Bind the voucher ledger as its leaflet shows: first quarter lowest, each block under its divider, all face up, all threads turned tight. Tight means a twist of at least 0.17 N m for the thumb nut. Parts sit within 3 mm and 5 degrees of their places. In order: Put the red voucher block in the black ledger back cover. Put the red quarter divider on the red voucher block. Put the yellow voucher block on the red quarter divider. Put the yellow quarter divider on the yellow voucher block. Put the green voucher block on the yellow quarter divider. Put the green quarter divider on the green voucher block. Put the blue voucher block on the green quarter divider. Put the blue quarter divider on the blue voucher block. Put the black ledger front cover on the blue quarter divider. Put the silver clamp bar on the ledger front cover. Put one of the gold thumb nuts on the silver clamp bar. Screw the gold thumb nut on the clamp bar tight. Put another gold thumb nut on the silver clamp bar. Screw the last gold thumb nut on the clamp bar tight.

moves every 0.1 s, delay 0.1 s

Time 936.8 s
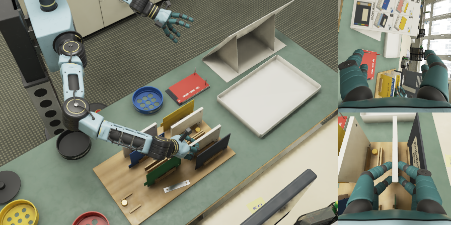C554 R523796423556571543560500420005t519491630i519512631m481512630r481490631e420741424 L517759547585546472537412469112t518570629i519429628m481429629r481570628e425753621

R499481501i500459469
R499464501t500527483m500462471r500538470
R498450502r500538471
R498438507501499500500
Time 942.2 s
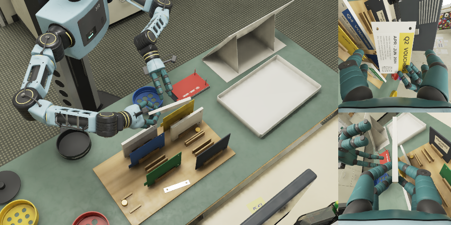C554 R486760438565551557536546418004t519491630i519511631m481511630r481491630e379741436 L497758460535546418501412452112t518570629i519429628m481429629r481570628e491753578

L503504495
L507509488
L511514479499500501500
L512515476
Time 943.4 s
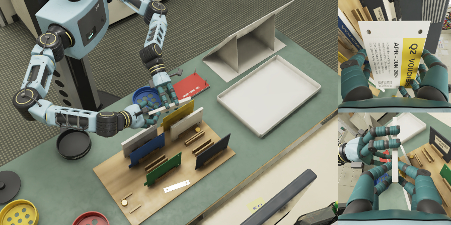C554 R486760438565551557536546418004t519491630i519511631m481511630r481491630e379741436 L503765449535545418502412452105t519560631i519438631m481440631r481561631e486754570

Lt500501500i500506500r500495500
Lt500487502i500517503m500519503r500483503
Lt500473502i500535503m500539501r500464503
R498498501t500519490i500467478m500469479r500530480 Lt500466501i500547500m500550498r500452500
R493494496t500507497i500487494m500488495r500511495 Lt500471502i500543501m500545499r500457501
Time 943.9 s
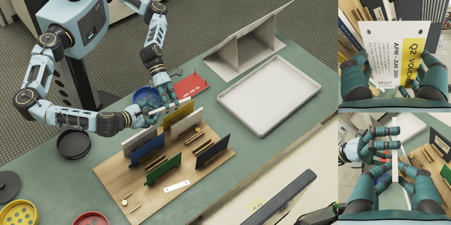C554 R486760438565551557536546419004t519491630i519511631m481511630r481491630e379741436 L503765449535545418502412452099t519557631i519441631m481442631r481558631e486754570

R487489490t500499500i500501500m500501500r500499500 Lt500476502i500538502m500539501r500464502
R480483483t500497500i500503500m500503500r500497500 Lt500479502i500533502m500534501r500468502
R476481480499500500500t500500499i500500499m500500499r500500499 L502501505501499500500t500480502i500530502m500532501r500469502
R483490490494497499500t500498500i500502500m500502500r500498500 L503503514505498503500i500529503m500531502r500471503
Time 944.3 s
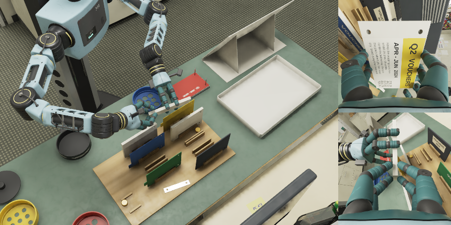C554 R481756434565551557536545418008t519489630i519513631m481513630r481489630e376741436 L503766449535545418502412452100t519558631i519442631m481442631r481558631e486754570

R496504505489494498500t500496500i500503500r500496500 L506508526510496507500t500481502i500528503m500530502
R513521523483491497500t500496501r500495501 L512515543517493512500m500529502r500472503
R526534537480489496500t500497501m500502501 L515520556522491516500i500528503r500473503
R534541544477488496500t500498501 L517523564526490518500
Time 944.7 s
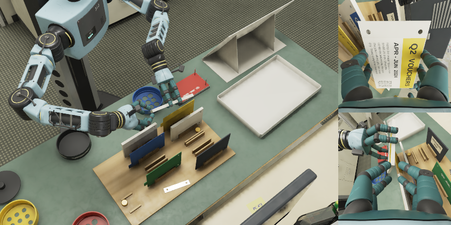C554 R483761438562558553544531416015t519485631i519516631m481515631r481485631e378741436 L506770461535562429515422440100t519557631i519441631m481442631r481558632e490753575

R535544547477487496500 L517524567527490519500
R534545546477488496500 L517524567528490520500
R531546542480489496500e530505501 L517524567528489520500
R521541530486492496500e522507502 L518524566528489520500
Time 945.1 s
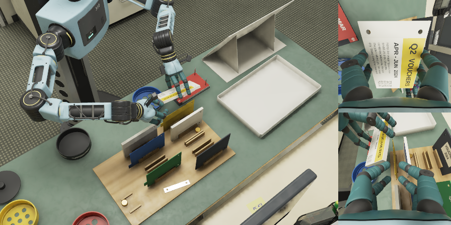C554 R496779454557569544558504419016t519484631i519516631m481516631r481484631e387744436 L514781486524589460541454421100t519557631i519441631m481442631r481558632e494751582

R511533517492496498500e512505501 L518525566528489520500
R502521507 L518525567528489520500
L516526564526490519500
R499502501 L513527549520492515500
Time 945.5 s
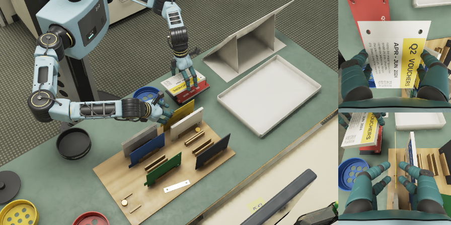C554 R498786456556571543560500420016t519484631i519516631m481516631r481484631e390745436 L519789505508599488555485418100t519557631i519441631m481442631r481558632e496751585

L508528532513495509500
L503525516507498505500
L500518507
L499510503
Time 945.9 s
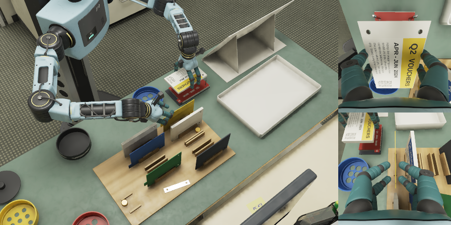C554 R498786456556571543560500420016t519484631i519516631m481516631r481484631e390745436 L521798514500600500559500419100t519557631i519441631m481442631r481558632e495753585

L499506502
hold
hold
hold
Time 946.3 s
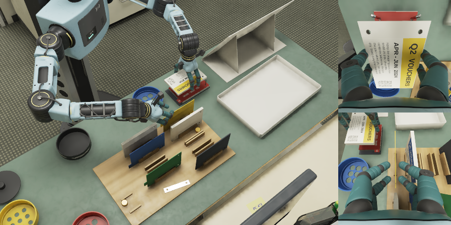C554 R498786456556571543560500420016t519484631i519516631m481516631r481484631e390745436 L521799514500600500559500419100t519557631i519441631m481442631r481558632e495754586

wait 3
L499498501
R500500500
hold
L499499501
R499499502
hold
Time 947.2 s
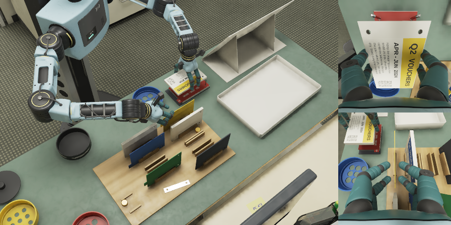C554 R498786456556571543560500420016t519484631i519516631m481516631r481484631e390745436 L521799514500600500559500419100t519557631i519441631m481442631r481558632e495754585

hold
R499504501 L504500505
R500511500 L509501508
R500518500 L513502510
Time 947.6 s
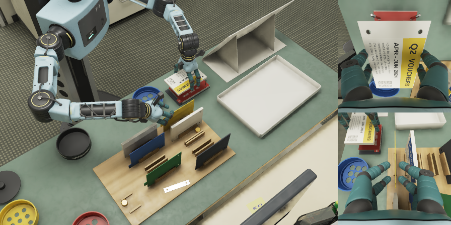C554 R498787456556571543560500420016t519484631i519516631m481516631r481484631e390745436 L522799514500600500559500419100t519557631i519441631m481442631r481558632e495754586

R500522501t500505500i500496500m500495500r500505500 L513503510499501500500
R499521501 L509505508
R499517501t500506500i500496500m500495500r500505500 L504507505
R499510501t500506500i500496500m500495500r500505500 L500509502
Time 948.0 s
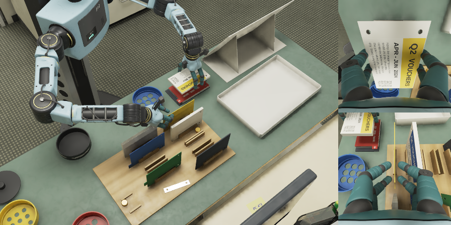C554 R498794456556571543560500420009t519488631i519513631m481512631r481488631e391748436 L526801517500600499558500419100t519557631i519441631m481442631r481558632e496754587

Rt500506500i500496500m500495500r500505500 L498511500
Rt500506500i500496500m500495500r500505500 L498513500
Ri500496500m500497500r500505500 L499516501
Rt500500499i500498500m500500499 L499520502
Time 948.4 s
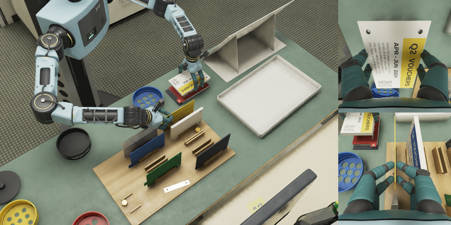C554 R498796456556571543560500420000t519494632i519510631m481509632r481493631e391748436 L526805516500600499558500419100t519557631i519441631m481442631r481558632e495756587

Rt500511494i500484492m500482491r500516492 L499523502
Rt500522486i500470480m500467478r500529479 L499521502
Rt500528480i500461468m500459466r500538467 L500517502
Rt500527481i500462469m500460467r500537468 L500510502
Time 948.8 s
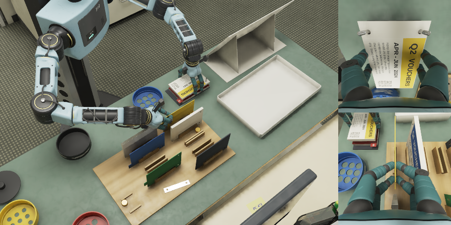C554 R498796456556571543560500420000t519496630i519507630m481507631r481495630e391748436 L526813517500600499558500419100t519557631i519441631m481442631r481558632e495759587

R499498502t500526482 Lt500486502i500521503m500521502r500480503
R499492502 Lt500495501i500507502m500507502r500493502
R499483501 L499497501t500501500i500499500m500499500r500501500
R500468501 L499487501t500503500i500497500m500497500r500503500
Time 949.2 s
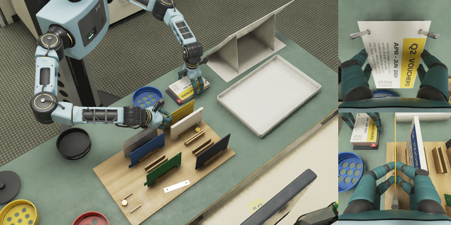C554 R498795456556571542560500420000t519496630i519507630m481507631r481496630e390748436 L526814517500600499558499419102t519558631i519440631m481441631r481559631e495760587

R499455501 L499473501t500505500i500496500m500496500r500505500
R499443502 L498456500499500500500t500512498i500490497m500490498r500511497
R497436499502501500500 L496444497498501499500t500506500i500495500m500495500r500505500
R492439489510505501500e497486499 L490442483492503494500t500506498i500494498m500494498r500506498
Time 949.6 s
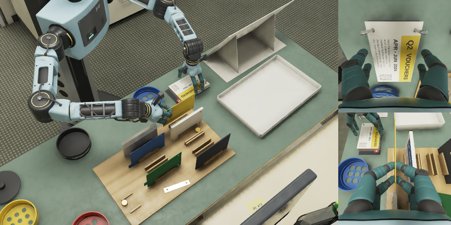C554 R498780456556571542560500420000t519496630i519507630m481507631r481495630e390743436 L526805516500600499558499419112t519568630i519433630m481434630r481567630e496755588

R485447477519510503500e490489499 L482445467485506489500e501488500
R478462465527514505500 L475453453478509484500t500502499e501494500
R475476460531517506500 L470457445474510481500r500501499e500499499
R476487462529516505500 L469461442472511480500e499501497
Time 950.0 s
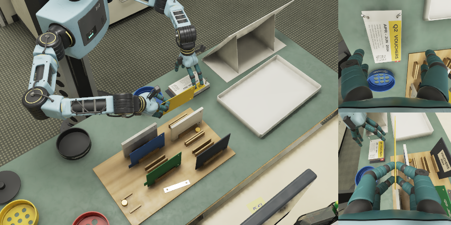C554 R493763447560563550550520416000t519496630i519507630m481507631r481495630e384741435 L520787505512597481551477417112t519571629i519429629m481430629r481571629e497751588

R481492470524513504500 L469462441471511480500e497503493
R488494482515508502500 L469463441471511480500e495504489
L469463441471511480500e494503486
L469463440471511480500e492504483
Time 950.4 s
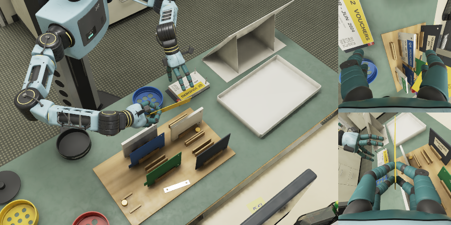C554 R487760438565551556536545418000t519496630i519507630m481507631r481495630e380742435 L509772481530578445529438427112t519571629i519429629m481430629r481571629e495751585

L470463442472511480500e490506481
L473466449475510482500
Rt500525483 L478473460479508485500
L486484475486506491500
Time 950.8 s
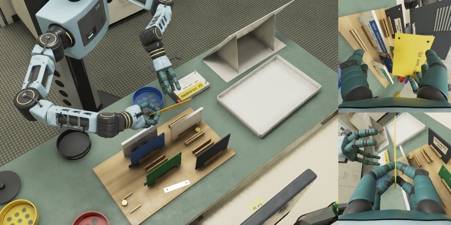C554 R487760437565551556536545418000t519496630i519507630m481507631r481495630e380742436 L500760462536552422506416447112t519571629i519429629m481430629r481571629e492753578

L493494489
hold
hold
hold
